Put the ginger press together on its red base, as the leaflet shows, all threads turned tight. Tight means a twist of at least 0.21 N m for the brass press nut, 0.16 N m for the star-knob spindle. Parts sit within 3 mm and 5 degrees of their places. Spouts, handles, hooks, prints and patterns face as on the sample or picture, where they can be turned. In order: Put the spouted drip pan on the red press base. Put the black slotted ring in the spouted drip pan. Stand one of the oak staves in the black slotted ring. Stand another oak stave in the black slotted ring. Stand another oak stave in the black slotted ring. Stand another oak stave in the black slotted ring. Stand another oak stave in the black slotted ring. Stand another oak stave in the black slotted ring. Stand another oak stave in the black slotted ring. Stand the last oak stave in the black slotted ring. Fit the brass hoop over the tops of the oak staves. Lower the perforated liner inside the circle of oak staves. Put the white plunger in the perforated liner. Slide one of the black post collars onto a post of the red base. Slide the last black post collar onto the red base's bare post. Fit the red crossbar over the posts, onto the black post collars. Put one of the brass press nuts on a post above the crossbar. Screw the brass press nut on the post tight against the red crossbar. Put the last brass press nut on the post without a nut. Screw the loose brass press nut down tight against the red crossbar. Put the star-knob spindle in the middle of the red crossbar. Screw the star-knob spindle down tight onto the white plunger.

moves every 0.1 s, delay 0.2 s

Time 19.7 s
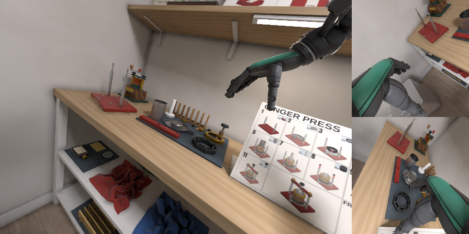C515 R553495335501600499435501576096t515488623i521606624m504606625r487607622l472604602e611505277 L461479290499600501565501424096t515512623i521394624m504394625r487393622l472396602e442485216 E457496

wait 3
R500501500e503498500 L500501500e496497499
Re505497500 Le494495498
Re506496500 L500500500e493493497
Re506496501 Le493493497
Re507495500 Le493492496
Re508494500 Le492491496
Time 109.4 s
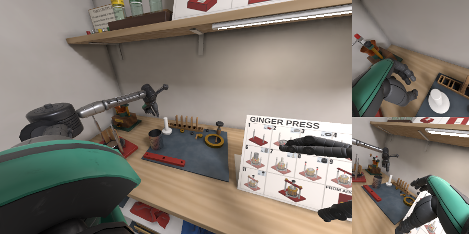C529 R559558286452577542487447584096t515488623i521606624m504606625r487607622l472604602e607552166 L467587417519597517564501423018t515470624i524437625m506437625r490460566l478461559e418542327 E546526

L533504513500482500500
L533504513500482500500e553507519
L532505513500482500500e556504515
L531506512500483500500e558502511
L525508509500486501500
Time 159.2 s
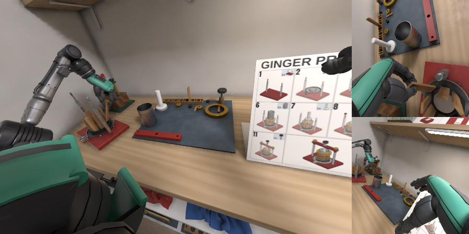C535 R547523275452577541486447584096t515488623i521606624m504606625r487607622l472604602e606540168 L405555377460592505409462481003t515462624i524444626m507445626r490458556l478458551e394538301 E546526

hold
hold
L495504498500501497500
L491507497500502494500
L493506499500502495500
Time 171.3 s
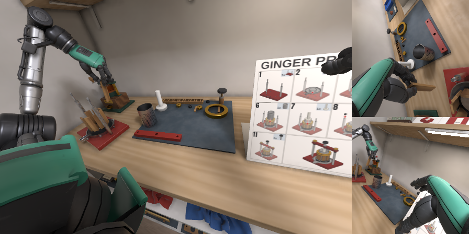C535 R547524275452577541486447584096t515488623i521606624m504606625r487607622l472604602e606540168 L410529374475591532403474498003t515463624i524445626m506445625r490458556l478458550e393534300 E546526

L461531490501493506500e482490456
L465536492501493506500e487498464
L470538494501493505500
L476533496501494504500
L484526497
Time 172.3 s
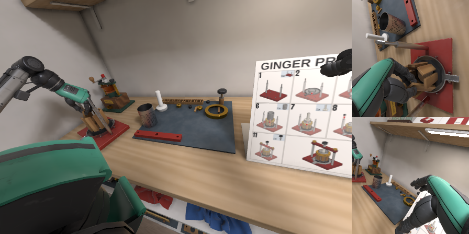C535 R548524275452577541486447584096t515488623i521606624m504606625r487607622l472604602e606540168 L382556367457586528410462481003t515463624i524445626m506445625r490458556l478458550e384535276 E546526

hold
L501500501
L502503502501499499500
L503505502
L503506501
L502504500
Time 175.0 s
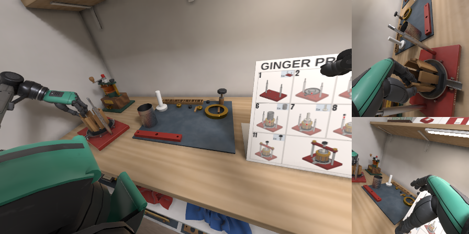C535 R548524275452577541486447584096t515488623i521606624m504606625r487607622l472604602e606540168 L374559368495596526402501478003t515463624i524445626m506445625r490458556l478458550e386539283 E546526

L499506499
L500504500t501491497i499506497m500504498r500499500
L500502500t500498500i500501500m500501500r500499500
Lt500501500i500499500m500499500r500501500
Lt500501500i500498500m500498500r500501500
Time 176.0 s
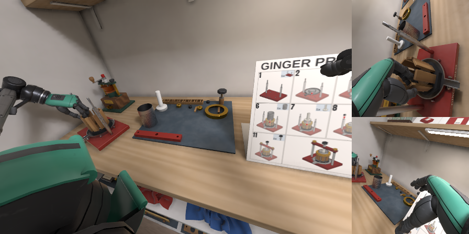C535 R548524275452577541486447584096t515488623i521606624m504606625r487607622l472604602e606540168 L374562367496596527402502479012t514467625i524441626m506440626r491459556l478458551e386540283 E546526

Ll501502504
L500498500r500501503l500501504
L500496500r500500502l501501504
L501492500500499500500t500503500i500497500m500497500r500500502l500500503
L504485501500498500500t500507500i500493500m500492500
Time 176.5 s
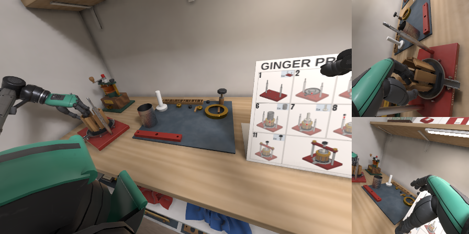C535 R548524275452577541486447584096t515488623i521606624m504606625r487607622l472604602e606540168 L374561367496596527402502479017t515469625i524437626m506438626r491460563l479461558e386540283 E546526

L508478504499496499500r499500502l500500501
L515471507498493499500
L523469509498489499500
L532471511497486499500
L539478511497484499500
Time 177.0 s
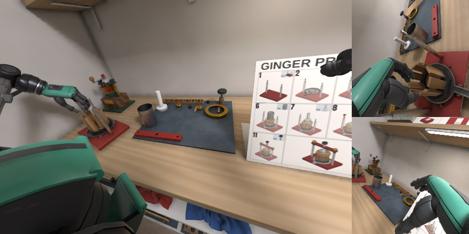C535 R548524275452577541486447584096t515488623i521606624m504606625r487607622l472604602e606540168 L380549370494597525405503469031t515476625i524430626m506430626r490460566l478461559e386536284 E546526

L546488510497483499500
L550498508497483499500
L552506507497483498500
L554510507498483498500
L555511507498483498500
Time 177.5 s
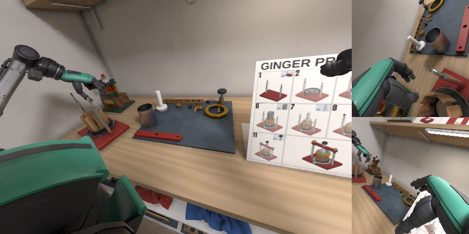C535 R548524275452577541486447584096t515488623i521606624m504606625r487607622l472604602e606540168 L405545375490598517419502442031t515476625i524430626m506430626r490460566l478461559e385535281 E546526

L555511507498483498500
L554511507498484498500
L554512506498484497500e506494516
L555512506498485497500e508496522
L555511507499486498500e511496527
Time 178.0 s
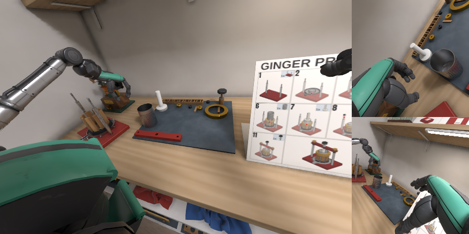C535 R548524275452577541486447584096t515488623i521606624m504606625r487607622l472604602e606540168 L434551378489599510440501420031t515476625i524430626m506430626r490460566l478461559e387531285 E546526

L555510507499486498500e514496531
L554512506499486498500e518500535
L554511506499486497500
L555512506499486497500
L555512506499487498500
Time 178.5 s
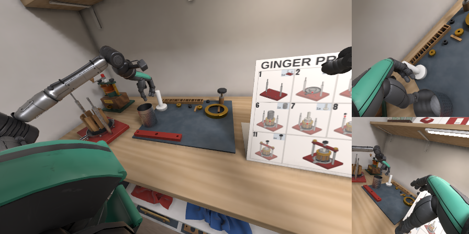C535 R547523275452577541486447584096t515488623i521606624m504606625r487607622l472604602e606540168 L463557381491599505461501408031t515476625i524430626m506430626r490460566l478461559e395530302 E546526

L554513506499487498500
L554514505500487498500
L554515505500487498500
L554515504500487498500
L554515504500487498500
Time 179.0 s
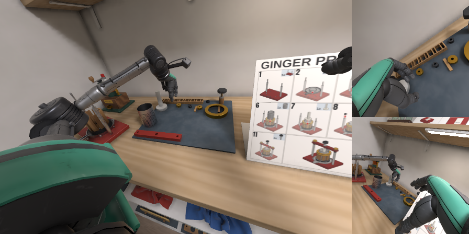C535 R547524275452577541486447584096t515488623i521606624m504606625r487607622l472604602e606540168 L492564384494600502484501401031t515476625i524430626m506430626r490460566l478461559e415537323 E546526

L554516504500488498500e553512522
L553516504500488498500e554509517
L552515504501488498500e554508512
L548516503501489498500
L540516502500491498500
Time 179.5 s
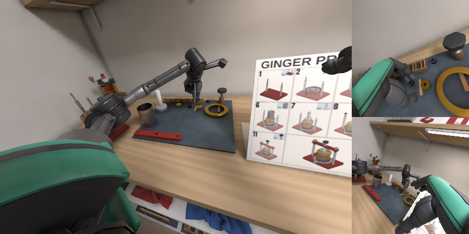C535 R547523275452577541486447584096t515488623i521606624m504606625r487607622l472604602e606540168 L520572386498600501507501400031t515476625i524430626m506430626r490460566l478461559e444544334 E546526

L529514502500493498500
L518510501501496499500
L508507501501498500500
L503504500
hold
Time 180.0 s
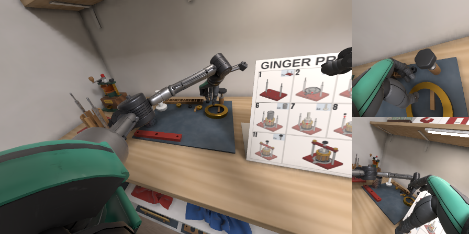C535 R547524275452577541486447584096t515488623i521606624m504606625r487607622l472604602e606540168 L534579387500600501518501402031t515476625i524430626m506430626r490460566l478461559e459547335 E546526

hold
hold
L499502500500500499500
L499505500
L499508500
L499510500
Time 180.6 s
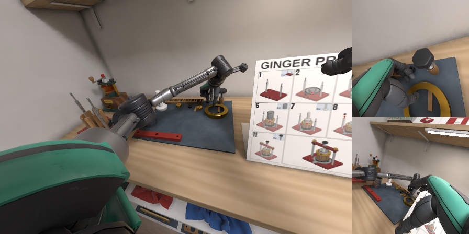C535 R547524275452577541486447584096t515488623i521606624m504606625r487607622l472604602e606540168 L535581387501600501518501402031t515476625i524430626m506430626r490460566l478461559e459547335 E546526

L499509500
L500506500
L500503500
hold
hold
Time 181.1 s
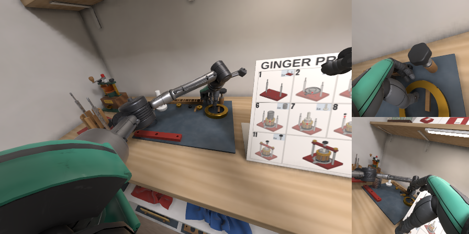C535 R547524275452577541486447584096t515488623i521606624m504606625r487607622l472604602e606540168 L534585387501600501518501402031t515476625i524430626m506430626r490460566l478461559e458549334 E546526

Lt500496500i500505500m500504500
Lt500493500i500507500m500506500
Li500507500
Lt500495500i500508500m500506500
Lt500496500i500507500m500506500
Lt500496500i500508500m500506500
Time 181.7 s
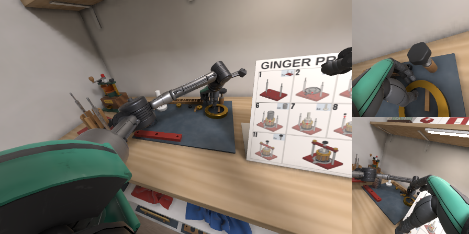C535 R547524275452577541486447584096t515488623i521606624m504606625r487607622l472604602e606540168 L534585387501600501518501402019t515470625i524437626m506435626r490460566l478461559e458549334 E546526

Lt500495500i500502499m500506500
Lt500500499m500506500
Lt500497499i499505498m500501499
Lt501489497i498510498m500504497r500500499l500500499
Lt502480494i498512497m500507496r500500497l501500497
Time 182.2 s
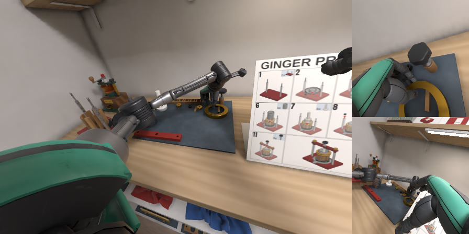C535 R547524275452577541486447584096t515488623i521606624m504606625r487607622l472604602e606540168 L534585387501600501519501402013t515469625i524441626m506442627r490460566l478461559e458549334 E546526

Lt502474491i497514495m499510495
L500499499r500500497
L500496499r500500497l501499497
L499492500t503476491
L495486500500501500500m500508496r500500497
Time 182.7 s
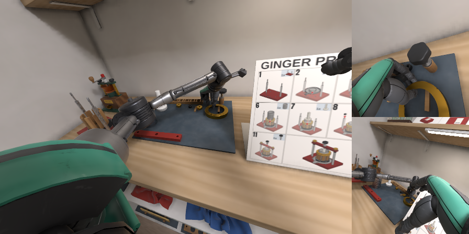C535 R547524275452577541486447584096t515488623i521606624m504606625r487607622l472604602e606540168 L534585387501600501519501402009t515468625i525444626m505444625r490460562l479461557e458549334 E546526

L489482499500502500500r500499497l500500498
L480478499500503500500
L471475499499505500500r500499498l500500498
L461473499499506500500
L454473499499507500500e453487494
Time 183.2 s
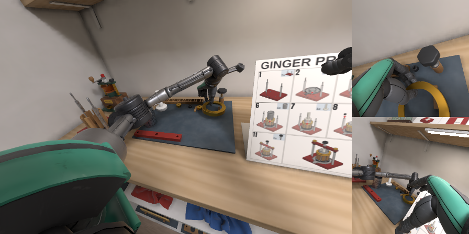C535 R547524275452577541486447584096t515488623i521606624m504606625r487607622l472604602e606540168 L528577387500600501515501401009t515468625i524444626m506444625r490459558l479460553e450546335 E546526

L451474499499507500500r500499499l500499499e453487491
L450475500499507500500e453486487
L450478500499506500500
L449480500499505500500r500499499l500499499
L448482500500504500500
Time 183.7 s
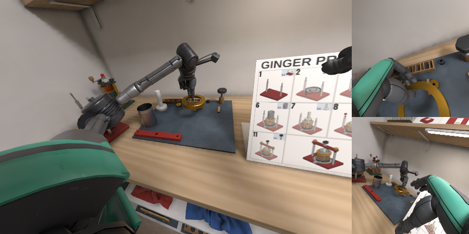C535 R547523275452577541486447584096t515488623i521606624m504606625r487607622l472604602e606540168 L504563387500600501503501400009t515468625i524444626m506444625r490458557l478459551e426539329 E546526

L447483501500503500500
L446485501499503500500
L446485501499503500500
L447485501499503500500
L447486501500503500500
